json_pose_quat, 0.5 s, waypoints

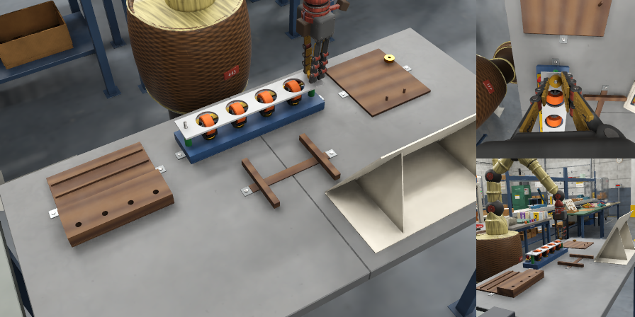R 508 26 113, 0 -1 -100, 99 -17 1, 27. Camera 1237 -832 992, -53 43 -73, 67 74 -5
{"arm": {"position": [0.508, 0.026, 0.113], "rotation": [0.004, 0.764, 0.645, 0.000], "gripper": 0.027}}

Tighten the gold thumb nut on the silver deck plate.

{"arm": {"position": [0.507, 0.027, 0.114], "rotation": [0.002, 0.987, 0.159, 0.003], "gripper": 0.018}}
